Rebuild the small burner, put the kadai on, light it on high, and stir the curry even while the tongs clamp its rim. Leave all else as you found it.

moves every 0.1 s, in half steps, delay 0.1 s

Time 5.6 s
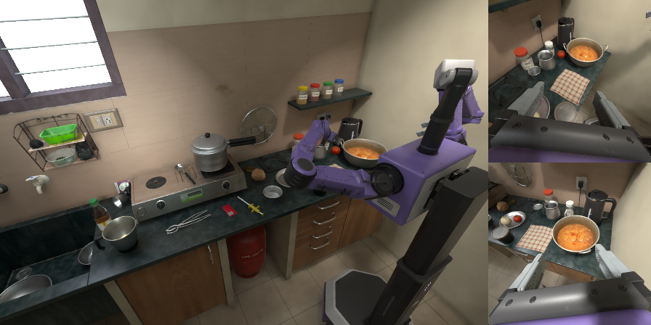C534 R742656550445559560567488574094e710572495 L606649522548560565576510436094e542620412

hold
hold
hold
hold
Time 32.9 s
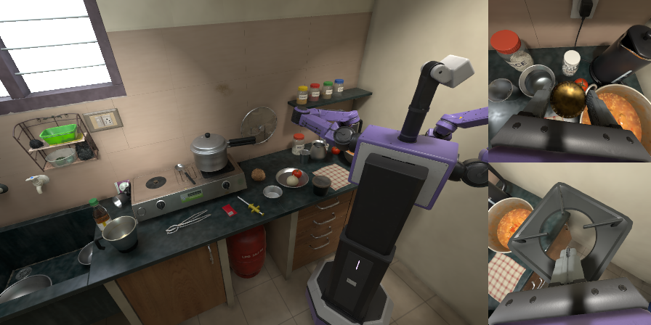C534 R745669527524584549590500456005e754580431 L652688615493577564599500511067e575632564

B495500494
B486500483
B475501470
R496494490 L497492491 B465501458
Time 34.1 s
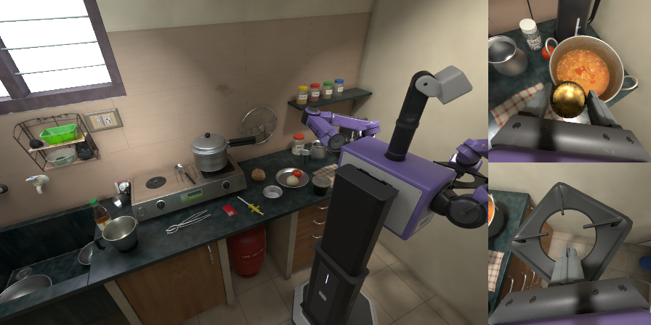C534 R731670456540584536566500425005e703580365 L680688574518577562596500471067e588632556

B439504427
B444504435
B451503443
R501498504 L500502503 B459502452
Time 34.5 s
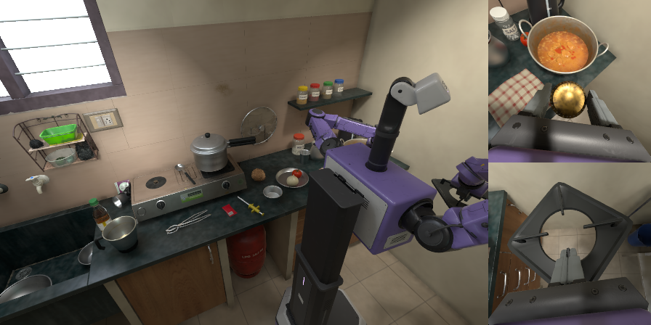C534 R711669421547584527549500413005e664580338 L686687548531576556587500452067e593632550

B469502464
L501502504 B479501475
R504500504 B490501488
R506500506 L503502506499498501500
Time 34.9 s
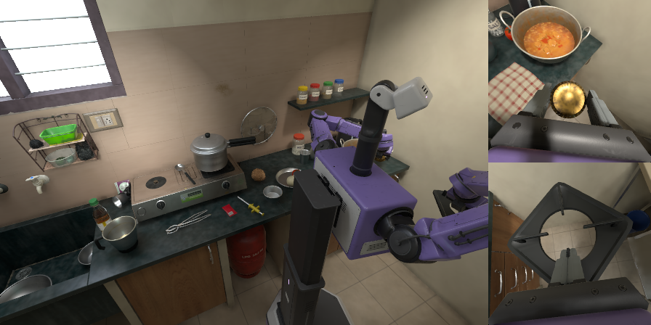C534 R697669405550584521538500408005e642580328 L687687533538576552581500442067e595632546

hold
hold
hold
hold
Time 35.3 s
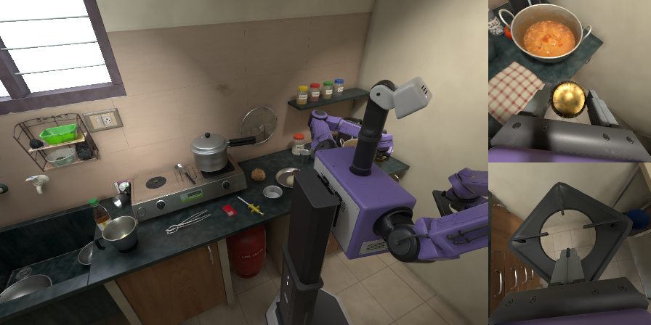C534 R698670406550584521538500408005e641580328 L687688534537577552582500442067e594632546

hold
hold
L500500500
hold
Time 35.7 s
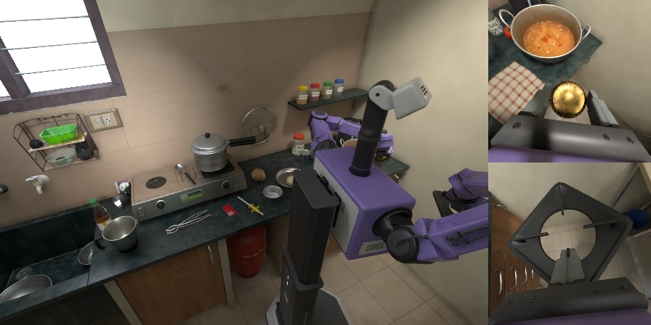C534 R698669405550584521538500407005e641580328 L687688533537577552581500442067e595632546

hold
hold
B499500501
B494500505
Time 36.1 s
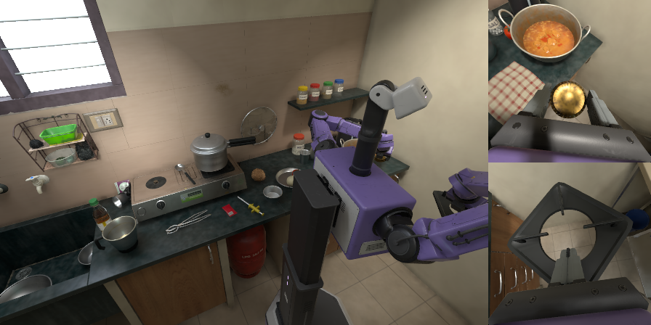C534 R698669405550584521538500407005e641580328 L687688533537577552581500442067e595632546

B486500512
B477500521
B468499532
L489494500 B460498541
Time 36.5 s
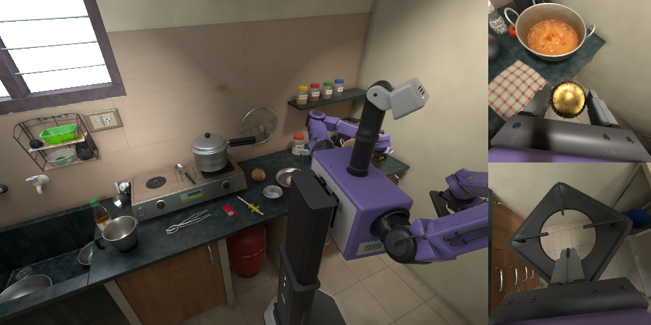C534 R694670406549584521539500408005e637580328 L681688534536577553582500443067e587632545

R491494503 L490496501 B452497547
B445497550
B440496554
B435495558
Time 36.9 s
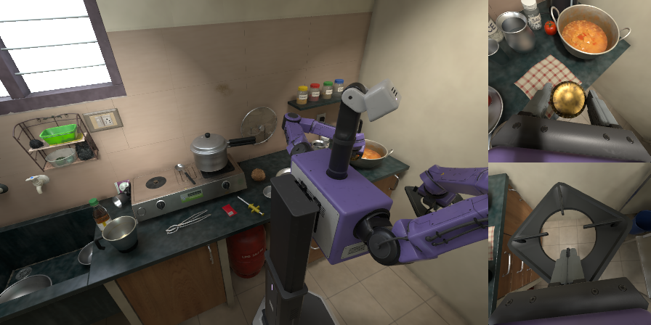C534 R674670416547584527550500413005e628580331 L646688541530577556588500453067e552632541

B431495561
L496496499 B428495560
B426495561
B426495561
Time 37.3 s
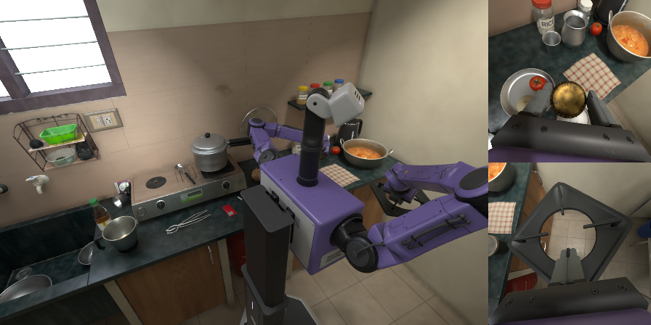C534 R644669425542584534564500423005e613580334 L595688544520577561595500469067e503632528

B427495560
B429495557
B432495554
B436496550
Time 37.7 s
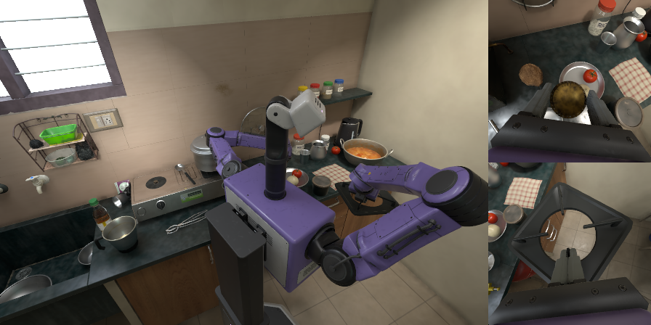C534 R611669428535584541577500436005e597580333 L541688537509577563599500487067e454632504

B442496545
B448497540
L506500500 B455497535
B463498528
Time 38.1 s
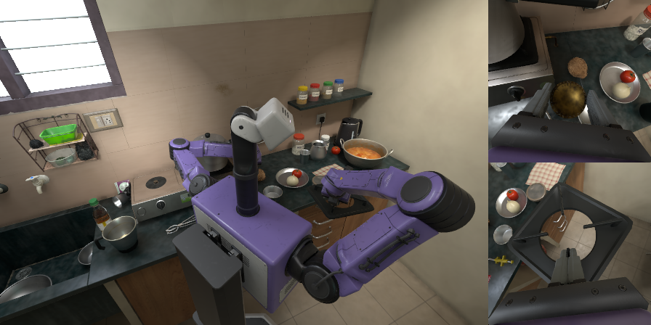C534 R584669426529584546585500447005e584580331 L500688524500577564600500501067e418632480

B471498522
R506500500 B480499514
L506500500 B489499506
B497499504
